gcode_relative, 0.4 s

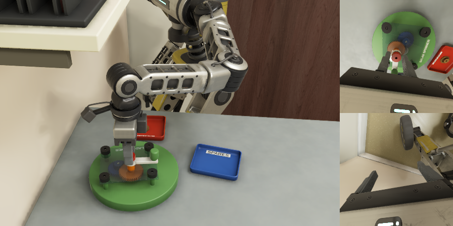R 42 -271 459, 0 0 -100, 0 100 0, 110. L 450 512 947, 0 0 -100, -46 -89 0, 33. Base. Camera 660 1136 1532, -37 -73 -58, -89 45 0

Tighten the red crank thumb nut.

T2 G91 G1 X0.3 Y0.0 Z0.0 A-0.3 B0.0 C0.2 S0.1
